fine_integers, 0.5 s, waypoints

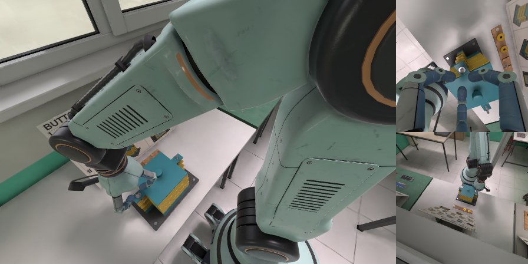R 268 135 177, 0 0 -100, 51 -86 0, 26, tips 0 -21 133, 18 10 133, -18 11 133. Base. Camera 26 150 631, 41 -50 -77, -77 -63 0
26778,13516,17719,-30300,-8268,15,2648,0,-2127,13275,1830,1033,13272,-1849,1085,13273,0,0,0

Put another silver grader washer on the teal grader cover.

26763,13513,18987,-30304,-8261,61,2635,0,-2162,13276,1823,1011,13238,-1878,1107,13267,4,-57,0
